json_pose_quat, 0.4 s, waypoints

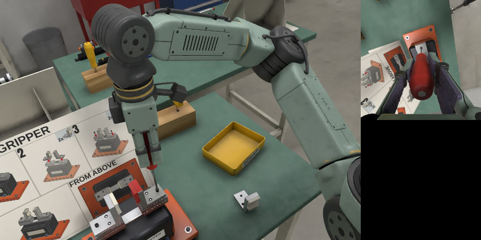R 582 193 289, 0 1 -100, -89 46 0, 26. Base. Camera 247 363 697, 59 -45 -67, -66 -75 -8
{"arm": {"position": [0.582, 0.193, 0.289], "rotation": [0.005, -0.522, 0.853, 0.004], "gripper": 0.026}, "base": [0.000, 0.000, 0.000]}

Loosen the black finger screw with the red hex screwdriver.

{"arm": {"position": [0.583, 0.194, 0.286], "rotation": [-0.001, -0.835, 0.551, 0.003], "gripper": 0.017}}
